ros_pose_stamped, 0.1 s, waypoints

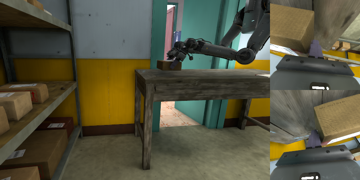R 657 -56 707, 50 38 -77, -42 89 17, 0. L 595 139 702, 54 3 -84, -25 96 -12, 0. Base. Camera 574 1317 827, 25 -93 -26, -97 -26 2
right_pose: {position: {x: 0.6572, y: -0.0558, z: 0.7068}, orientation: {x: -0.179, y: 0.925, z: 0.149, w: 0.301}}
right_gripper: {position: 0.0000}
left_pose: {position: {x: 0.5947, y: 0.1394, z: 0.7017}, orientation: {x: -0.138, y: 0.949, z: -0.024, w: 0.282}}
left_gripper: {position: 0.0000}
base: {forward: 0.0000, left: 0.0000, turn_left: 0.000}

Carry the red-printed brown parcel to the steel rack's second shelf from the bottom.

right_pose: {position: {x: 0.6565, y: -0.0457, z: 0.7088}, orientation: {x: -0.191, y: 0.920, z: 0.164, w: 0.300}}
right_gripper: {position: 0.0011}
left_pose: {position: {x: 0.5909, y: 0.1302, z: 0.7057}, orientation: {x: -0.143, y: 0.948, z: -0.027, w: 0.283}}
left_gripper: {position: 0.0003}
base: {forward: 0.0000, left: 0.0003, turn_left: 0.000}
